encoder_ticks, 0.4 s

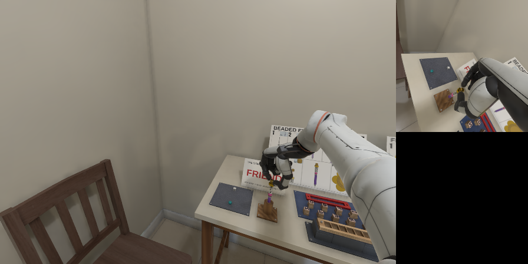R joints 18 0 91 5 70 -63, 607 -75 146, 0 -1 -100, 94 33 0, 6, tips 24 47 154, 25 87 156, 9 61 105, -14 57 94, -30 55 85. Torso joints 230. Base. Camera 34 163 540, 94 8 -32, 8 -100 0
2249,2042,3088,2101,2850,1328,6,24,47,154,25,87,156,9,61,105,-14,57,94,-30,55,85,230,0,0,2048

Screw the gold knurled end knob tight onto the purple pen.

2295,2181,2924,2115,3160,848,6,24,47,155,25,86,157,9,62,105,-14,57,94,-30,56,84,230,0,0,2048
